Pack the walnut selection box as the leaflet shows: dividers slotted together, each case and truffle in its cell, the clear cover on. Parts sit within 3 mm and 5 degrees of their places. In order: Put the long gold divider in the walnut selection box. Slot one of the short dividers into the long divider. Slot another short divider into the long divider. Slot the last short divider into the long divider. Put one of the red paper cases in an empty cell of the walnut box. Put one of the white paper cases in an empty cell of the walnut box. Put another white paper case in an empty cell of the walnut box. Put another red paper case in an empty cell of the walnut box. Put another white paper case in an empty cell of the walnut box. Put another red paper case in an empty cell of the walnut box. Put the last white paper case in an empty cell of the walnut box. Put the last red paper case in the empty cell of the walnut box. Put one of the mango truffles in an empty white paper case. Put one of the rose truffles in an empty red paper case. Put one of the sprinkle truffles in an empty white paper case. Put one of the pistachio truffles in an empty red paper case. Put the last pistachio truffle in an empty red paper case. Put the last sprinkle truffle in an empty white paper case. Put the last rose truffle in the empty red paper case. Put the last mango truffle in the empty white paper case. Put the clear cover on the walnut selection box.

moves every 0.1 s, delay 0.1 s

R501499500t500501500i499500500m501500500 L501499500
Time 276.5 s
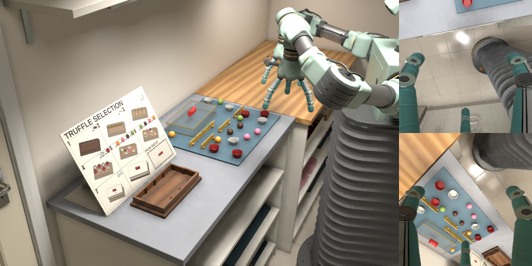C530 R581675666500600500485500401142t500418647i571541647m429541647e611634726 L571658577500600500515500599142t500582647i571459647m429459647e588616511

R501498500t500509500i492496500m508496500
R501496500t500512500i490494500m510494500
R502495500t500511500i491494500m509494500
Rt500508499i491495499m509495499
Rt500506500i491495500m509495500
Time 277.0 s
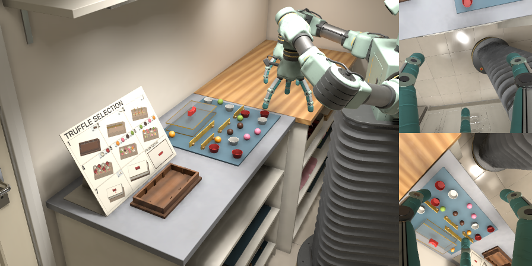C530 R581674666500600500485500401124t500430647i561535647m439535647e611633726 L571658577500600500515500599142t500582647i571459647m429459647e588616511

Rt500505500i491495500m509495500
Rt500506500i490494500m510494500
Rt500507500i490494500m510494500
Rt500508500i490494500m510494500
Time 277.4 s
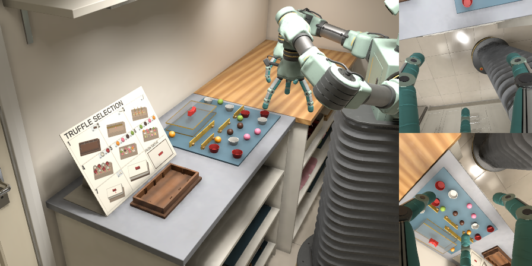C530 R581674666500600500485500401102t500437647i550529647m450529647e611633726 L571658577500600500515500599142t500582647i571459647m429459647e588616511

Rt500508500i490494500m510494500
R502498500t500508500i490494500m510494500
Rt500508500i490494500m510494500
Rt500508500i489494500m511494500
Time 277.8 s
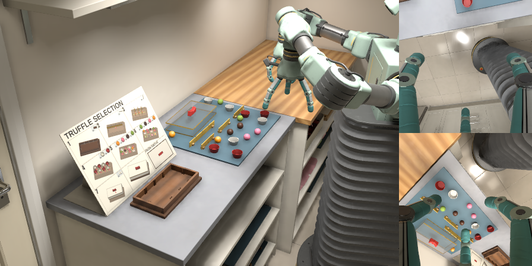C530 R581674666500600500485500401077t500448647i538522647m462522647e611633726 L571658577500600500515500599142t500582647i571459647m429459647e588616511

Rt500512500i489494500m511494500
Rt500512500i489494500m511494500
Rt500512500i489494500m511494500
Rt500512500i490494500m510494500
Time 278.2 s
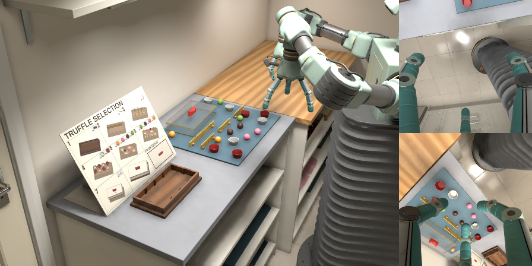C530 R581674666500600500485500401049t500461647i525515647m475515647e611633726 L571658577500600500515500599142t500582647i571459647m429459647e588616511

Rt500513500i495497500m505497500
Rt500513500i496498500m504498500
Rt500503499i495497498m505497498 B502502503
Rt500511495i483490491m517490491 B507507513
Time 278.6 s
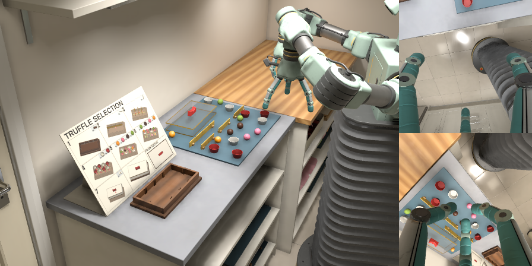C530 R581674666500600500485500401025t500476647i517510647m483510647e611633726 L571658577500600500515500599142t500582647i571459647m429459647e588616511

Rt500503499i497498498m503498498 B515515527
R498499496t500511496i490494494m510494494 B523523541
Rt500497503i508505504m492505504 B530530553
Rt500500501i501501501m499501501 B535536563
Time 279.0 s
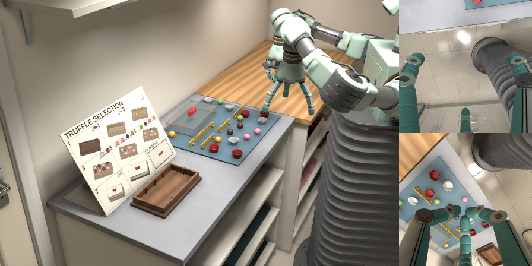C530 R572673655500600500492500400006t500484644i508504643m492504643e596633716 L568657566500600499508501600142t500582647i571459647m429459647e589616500

Rt500497503i508505504m492505504 B538540570
B540543575
B540544577
B540543575
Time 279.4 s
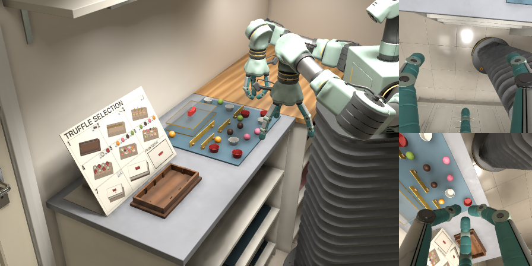C530 R546674617500600500512500401016t500483646i513508646m487508646e559633683 L560658528501600500488500599142t500582647i571459647m429459647e595616469

B538540571
B534536563
B529530553
B523523541
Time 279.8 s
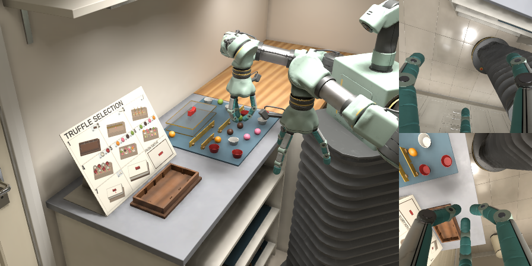C530 R530674574500600501532500405018t500483647i515509646m485509646e529633642 L562658490500600500467500595142t500582647i571459647m429459647e608616440

B515515528
B507507514
hold
hold
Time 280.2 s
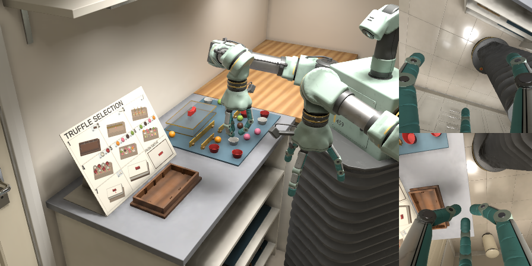C530 R527673555500600501541501409018t500483647i515509646m485509646e519633623 L566658473500600501459499591142t500582647i571459647m429459647e615616429

hold
hold
hold
hold
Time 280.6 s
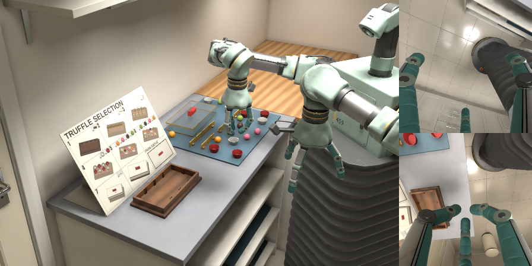C530 R527673556500600500541500409018t500483647i515509646m485509646e519633623 L566657475500600500459500591142t500582647i571459647m429459647e616616429

hold
hold
hold
hold
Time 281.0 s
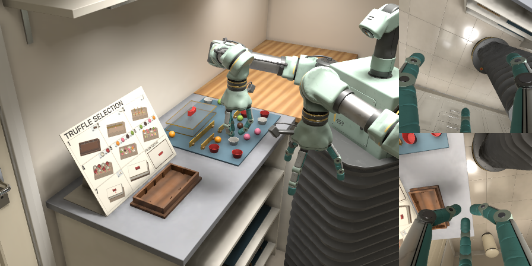C530 R526673555500600500541500409018t500483647i515509646m485509646e519633623 L565658474500600500459500591142t500582647i571459647m429459647e615616429

hold
L501499500
hold
R500498506500493500500
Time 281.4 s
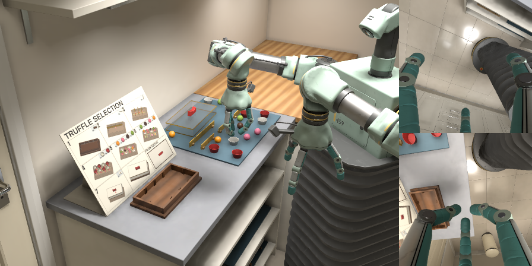C530 R526673556500600500541500409018t500483647i515509646m485509646e519633623 L565658475500600500459500591142t500582647i571459647m429459647e615616429

R498497513500485500500
R496498520500479500500
R495501523500476500500
R495504524500475500500
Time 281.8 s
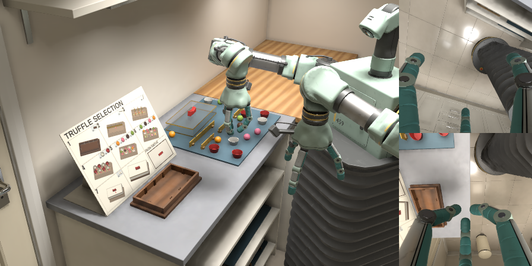C530 R526673559500600500552500415018t500483647i515509646m485509646e520632626 L566658475500600500459500591142t500582647i571459647m429459647e616616429

R494506523500475500500
R495507523500475500500
R495507522500475500500
R495507523500475500500
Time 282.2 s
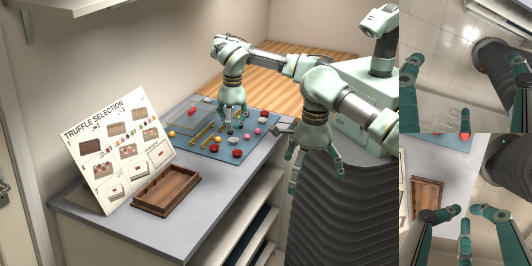C530 R523675566500600500574500433018t500483647i515509646m485509646e522632635 L566658475500600500459500591142t500582647i571459647m429459647e616616429

R495507523500475500500
R495508523500475500500
R495508522500474501500
R494508522500474501500
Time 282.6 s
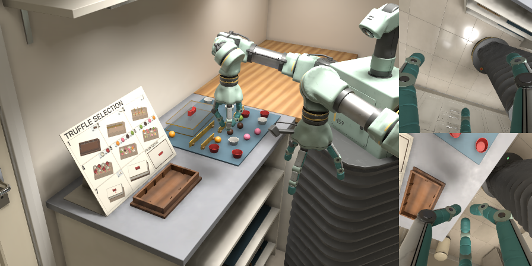C530 R521678574500600500590500457018t500483647i515509646m485509646e525632642 L566658475500600500459500591142t500582647i571459647m429459647e615616429

R495508522500475500500
R495508522500475500500
R495509522500475500500
R495509522500475500500
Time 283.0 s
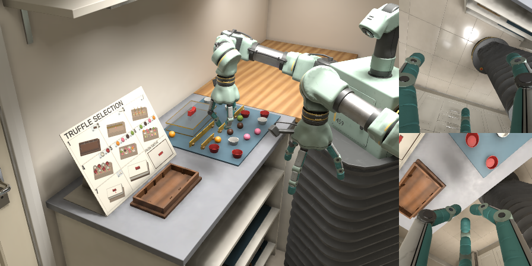C530 R519681581500600500599500485018t500483647i515509646m485509646e529633650 L565658475500600500459500591142t500582647i571459647m429459647e615616429

R495509522500475500500
R495508522500475500500
R495508522500475501500
R495508522500474501500
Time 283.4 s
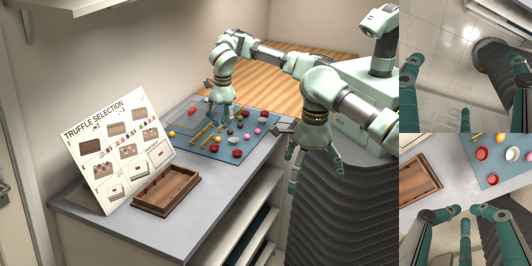C530 R517684588500600500599500513018t500483647i515509646m485509646e532634656 L565658475500600500459500591142t500582647i571459647m429459647e615616429

R495508522500474501500
R495509522500475500500
R495509521500475500500
R495509521500475500500
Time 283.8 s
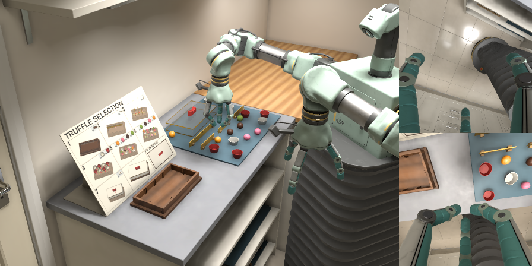C530 R515688596500600500591500542018t500483647i515509646m485509646e537636662 L565658475500600500459500591142t500582647i571459647m429459647e615616429

R495508521500475500500
R495508522500475500500
R495509522500475500500
R495509522500474501500
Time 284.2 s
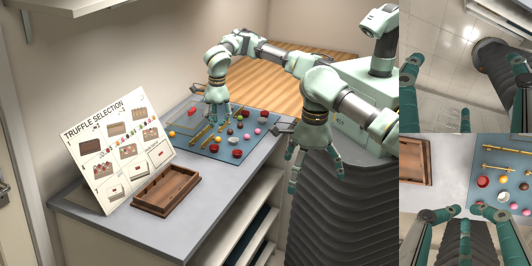C530 R513691603500600500575500566018t500483647i515509646m485509646e541637667 L565658475500600500459500591142t500582647i571459647m429459647e615616429

R495509521500474501500
R495508521500475501500
R495508521500475500500
R495509521500475500500
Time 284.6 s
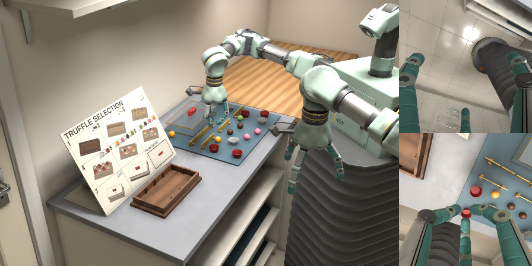C530 R511694610500600500553500585018t500483647i515509646m485509646e545639672 L565658475500600500459500591142t500582647i571459647m429459647e615616429

R495509521500475500500
R495509521500475500500
R495509522500475500500
R495509522500474501500
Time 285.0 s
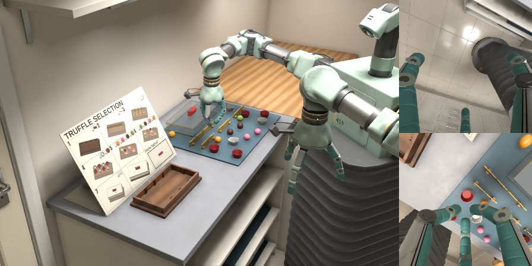C530 R508698617500600500527500596018t500483647i515509646m485509646e548640675 L565658475500600500459500591142t500582647i571459647m429459647e615616429

R495509522500474501500
R495509521500474501500
R496509521500475500500
R496509521500475500500
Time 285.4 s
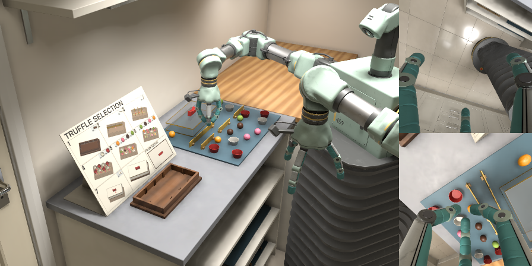C530 R506701624500600499497501600018t500483647i515509646m485509646e552642678 L565658475500600500459500591142t500582647i571459647m429459647e615616429

R495509521500475500500
R495509521500475501500
R495509521501475501500
R495509521501475501500
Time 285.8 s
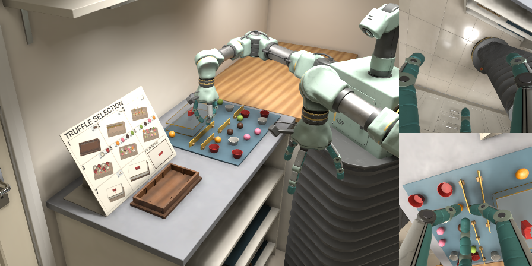C530 R504705631501600499469501595018t500483647i515509646m485509646e555644681 L565658475500600500459500591142t500582647i571459647m429459647e615616429

R496509521500475500500
R496510520500474500500
R495510520500474500500
R495511520500475500500
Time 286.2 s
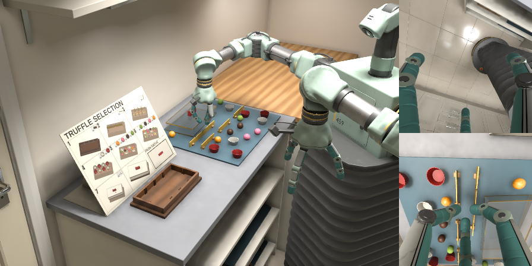C530 R502709639500600500443501582018t500483647i515509646m485509646e558645682 L565658475500600500459500591142t500582647i571459647m429459647e615616429

R496512520500475501500
R496513518500475501500
R497514516500475501500
R498511511501481500500
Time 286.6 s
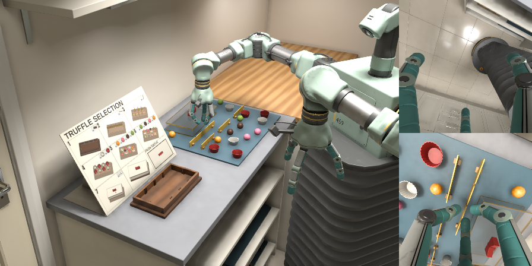C530 R500713645500600499422501562018t500483647i515509646m485509646e559646684 L565658475500600500459500591142t500582647i571459647m429459647e615616429

hold
hold
R501499500
hold
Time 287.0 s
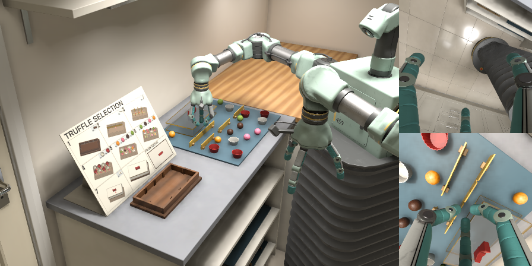C530 R499716648501600500413500549018t500483647i515509646m485509646e559646684 L565658475500600500459500591142t500582647i571459647m429459647e615616429

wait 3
R501498498
hold
hold
R502498499
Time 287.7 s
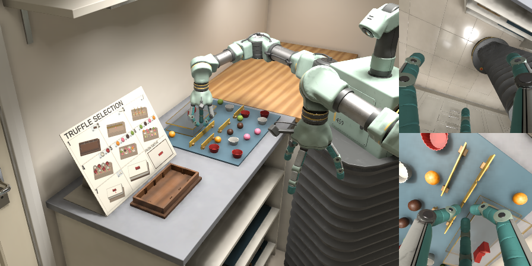C530 R499716648501600500413500549018t500483647i515509646m485509646e559646683 L565658475500600500459500591142t500582647i571459647m429459647e615616429

hold
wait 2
R502509500
R502521500499499501500
R502527500
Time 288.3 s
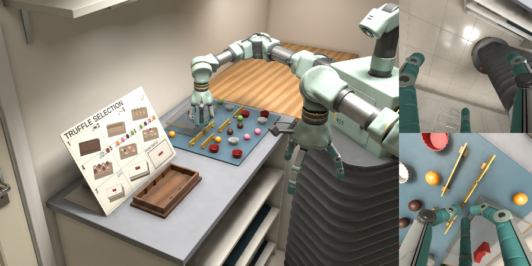C530 R499717648500600500413500549018t500483647i515509646m485509646e559646684 L565658475500600500459500591142t500582647i571459647m429459647e615616429

R501525500
R501516500
hold
hold
